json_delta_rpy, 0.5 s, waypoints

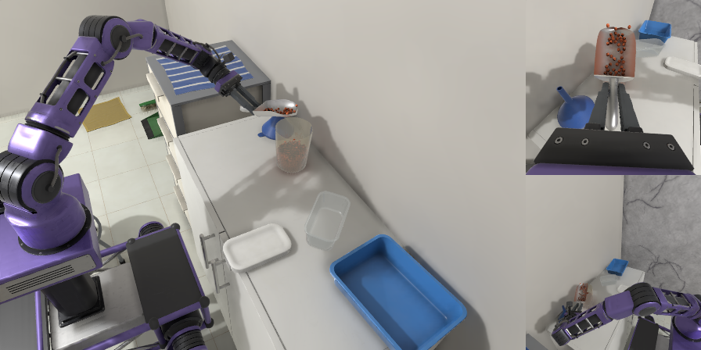R 623 189 147, 43 -78 -45, -89 -46 -6, 16. Camera 223 -680 799, 31 64 -70, 90 -44 1

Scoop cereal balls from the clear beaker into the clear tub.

{"arm": {"position": {"x": 0.0, "y": 0.1, "z": -0.1}, "rotation": {"roll": -0.4, "pitch": -0.2, "yaw": 0.0}, "grip": 0.00}}
